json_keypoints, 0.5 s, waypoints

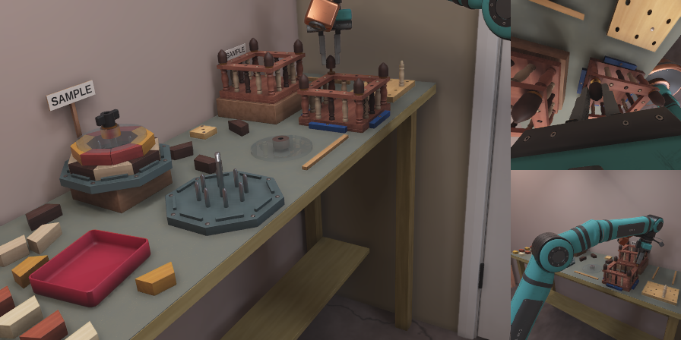R 866 -62 983, -17 17 -97, -69 -72 0, 23. Camera -127 950 1324, 73 -55 -41, -63 -77 -9
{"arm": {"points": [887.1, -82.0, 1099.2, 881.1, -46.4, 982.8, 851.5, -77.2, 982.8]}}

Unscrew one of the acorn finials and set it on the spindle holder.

{"arm": {"points": [867.1, -132.8, 1129.0, 874.8, -103.2, 1012.5, 854.9, -104.4, 1012.6]}}
